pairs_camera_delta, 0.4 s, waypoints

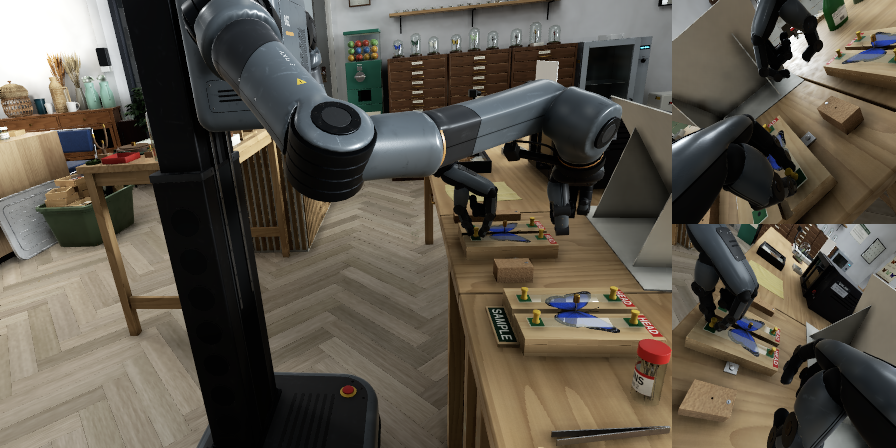R 378 8 747, 9 93 34, 46 -35 82, 16, tips 17 24 108, 26 69 109, 6 43 74, -13 40 66. L 285 9 897, 13 95 30, -95 3 31, 0, tips 16 -36 123, 24 -57 125, 6 -44 69, -13 -41 62. Base. Camera 395, -8 -93 -35

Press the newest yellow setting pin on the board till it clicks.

R: position x=+0 y=+0 z=+0 rotation rx=-0.1 ry=-0.8 rz=-0.1 grip=+1 thumb thumb_x=+0 thumb_y=+0 thumb_z=+0 index index_x=+0 index_y=+0 index_z=+0 middle middle_x=+0 middle_y=+0 middle_z=+0 ring ring_x=+0 ring_y=+0 ring_z=+0 | L: position x=+0 y=+1 z=-1 rotation rx=+0.1 ry=+0.8 rz=+0.2 grip=+7 thumb thumb_x=+0 thumb_y=+7 thumb_z=+0 index index_x=+1 index_y=-6 index_z=+0 middle middle_x=+0 middle_y=+0 middle_z=+4 ring ring_x=+0 ring_y=+1 ring_z=+4 | base forward=+0 left=+0 turn_left=+0.0
